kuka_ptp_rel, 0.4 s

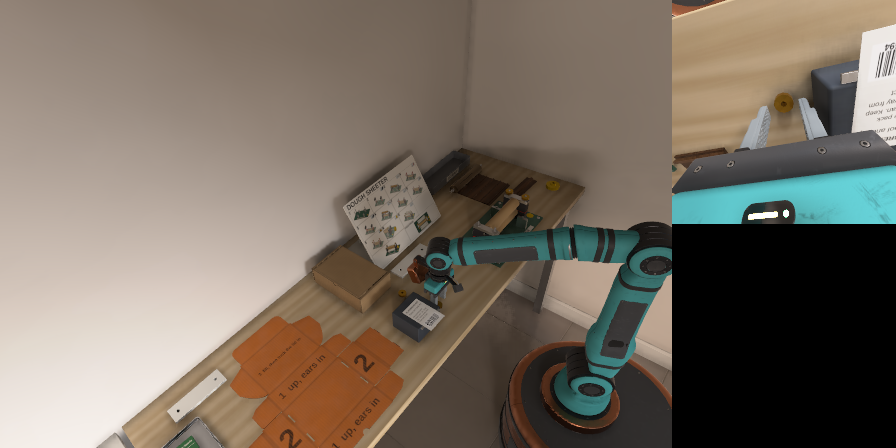R joints -7 -6 112 0 74 25, 580 62 41, 0 0 -100, 32 95 0, 41. Base. Camera 349 1047 1269, 39 -66 -64, -90 -41 -13

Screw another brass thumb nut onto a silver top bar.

PTP_REL {A1 0.15, A2 0.52, A3 1.61, A4 0.01, A5 -2.07, A6 0.35}
GRIP(41.4)
